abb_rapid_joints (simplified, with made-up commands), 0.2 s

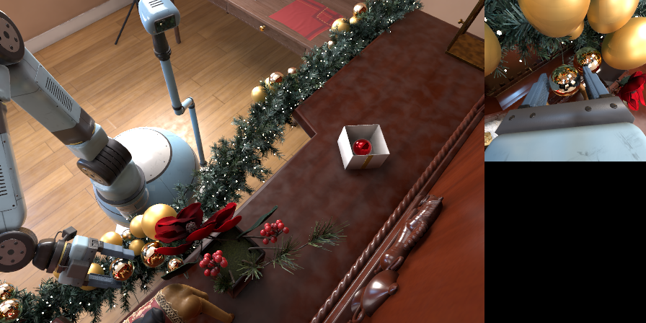R joints -63 -10 -56 129 57 59 -71, 559 186 44, 7 82 -56, -74 42 53, 66. Camera 729 466 808, -52 1 -86, 2 100 0
MoveAbsJ [-62.7,-10.4,-56.3,129.3,56.7,59.0,-71.4], v10, fine, tool0;
g_MoveTo 65.7;

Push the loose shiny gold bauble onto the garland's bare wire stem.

MoveAbsJ [-62.7,-10.4,-56.4,129.2,56.6,59.1,-71.3], v10, fine, tool0;
